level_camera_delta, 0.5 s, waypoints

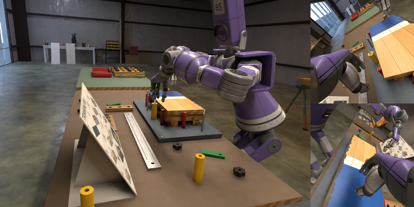R 131 262 1378, -1 100 1, 3 1 -100, 43, tips 15 17 124, 23 76 125, 7 76 125, -10 40 66. L 38 261 988, 1 100 0, 52 0 -85, 43, tips 14 -18 124, 24 -76 125, 6 -75 125, -10 -40 66. Base. Camera 450, 2 28 96, 100 -6 0

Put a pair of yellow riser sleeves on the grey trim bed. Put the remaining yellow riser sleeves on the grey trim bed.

R500500500500500500501t500500500i500500500m500500500r500500500 L500500500500500500499t500499500i500501500m500500500r500499500 B489583500
